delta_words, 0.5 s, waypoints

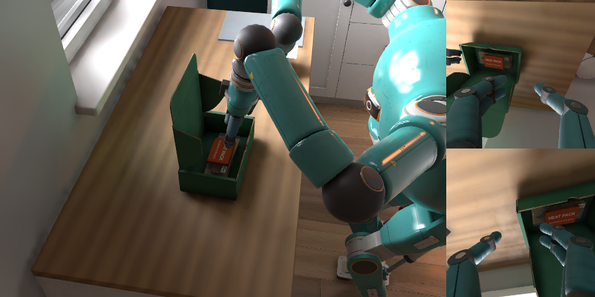R 65 812 995, -30 95 9, -39 -4 -92, 63, tips 0 -41 146, 12 40 147, -12 40 147. L 10 694 747, -17 98 13, -18 10 -98, 45, tips 0 32 145, 12 -30 146, -12 -31 146. Base. Camera 951, -1 71 71, 100 1 0

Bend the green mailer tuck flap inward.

R right 1 up 1 away 10 tipaway 3 ccw 9 tipleft 2 open 1t500500500i500501500m500501500 L left 12 up 17 away 58 tipaway 6 ccw 41 tipright 3 open 1t500500500i500500500m500500500 B500500500
